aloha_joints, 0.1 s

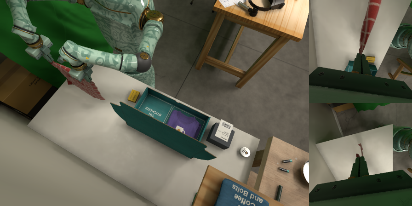R joints 127 30 -102 87 150 -114 4, 527 -151 1079, -1 -1 -100, -100 2 1, 2. L joints 110 22 -75 83 150 -139 27, 530 102 1082, 0 0 -100, -100 0 0, 2. Torso joints 264. Base. Camera 792 599 1864, -36 -17 -92, -46 89 2
[1.911, 0.386, -1.316, 1.452, 2.619, -2.430, 0.465, 0.02, 2.218, 0.520, -1.780, 1.526, 2.626, -1.993, 0.077, 0.02, 0.264, 0.000, 0.000, 0.000]

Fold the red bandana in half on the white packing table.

[1.911, 0.386, -1.316, 1.453, 2.619, -2.430, 0.465, 0.00, 2.218, 0.520, -1.780, 1.526, 2.626, -1.994, 0.077, 0.00, 0.264, 0.000, 0.000, 0.000]
